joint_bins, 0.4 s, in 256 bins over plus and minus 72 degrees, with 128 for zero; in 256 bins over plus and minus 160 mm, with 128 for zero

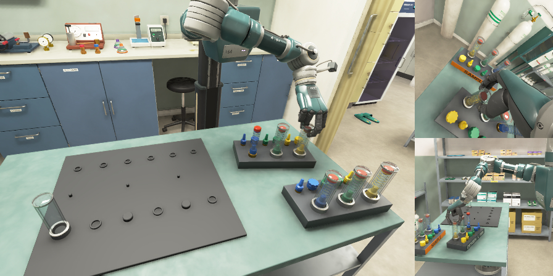R joints 104 21 -113 102 61 -75 104, 576 6 141, 1 1 -100, 96 -27 0, 28, tips 12 25 124, 25 67 125, 7 70 126, -10 41 57, -22 41 52. Torso joints 731. Base. Camera 952 -562 501, -72 39 -57, 45 89 4

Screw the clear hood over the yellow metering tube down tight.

129 128 129 128 130 127 127 93 126 121 129 128 133 129 128 133 129 128 128 128 128 128 128 128 128 128 128
